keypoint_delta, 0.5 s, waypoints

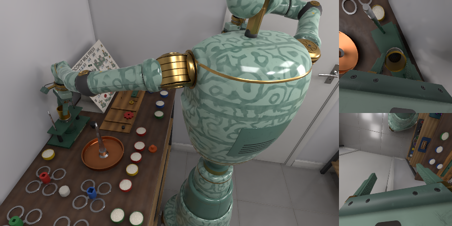R 344 491 1076, 0 100 0, -96 0 -28, 110. L -500 736 819, -19 97 -17, -66 0 75, 51. Base. Camera 892, 3 67 74, 100 -4 0

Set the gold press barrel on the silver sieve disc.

R500500500 L500500499492499512510500492 B500500500
